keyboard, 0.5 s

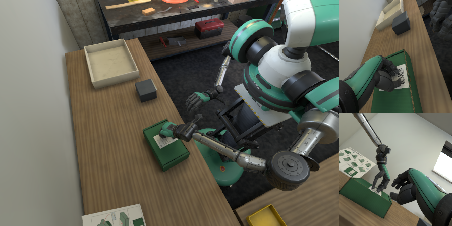R 135 727 508, -69 47 -55, -36 -89 -30, 15, tips 15 32 124, 22 62 125, 4 62 125, -12 63 121, -27 65 109. L 29 777 391, 2 100 1, 74 -1 -67, 17, tips 15 -31 124, 21 -63 125, 4 -63 125, -12 -64 121, -27 -66 110. Base. Camera 867, 2 83 56, 100 -3 0

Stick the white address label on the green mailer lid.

L> a36 r5 s2 j1 middle 0 -1 0
